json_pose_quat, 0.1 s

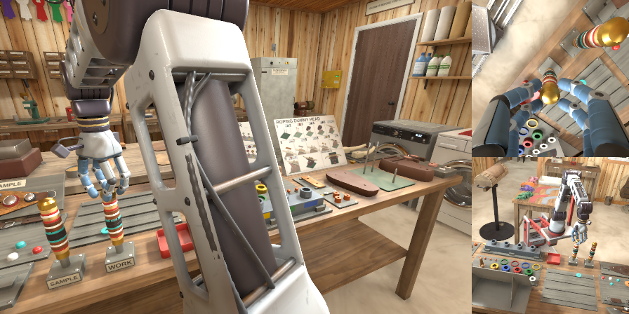R 818 -133 212, 1 1 -100, 98 18 1, 24, tips 18 -20 147, 18 20 147, -18 20 147, -18 -20 147. Base. Camera 291 112 468, 51 -80 -33, -84 -54 0
{"arm": {"position": [0.818, -0.133, 0.212], "rotation": [0.000, -0.641, -0.767, -0.005], "gripper": 0.024, "thumb": [0.018, -0.020, 0.147], "index": [0.018, 0.020, 0.147], "middle": [-0.018, 0.020, 0.147], "ring": [-0.018, -0.020, 0.147]}, "base": [0.000, 0.000, 0.000]}

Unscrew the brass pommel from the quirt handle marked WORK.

{"arm": {"rotation": [0.003, -0.815, -0.579, -0.006], "ring": [-0.018, -0.021, 0.146]}}
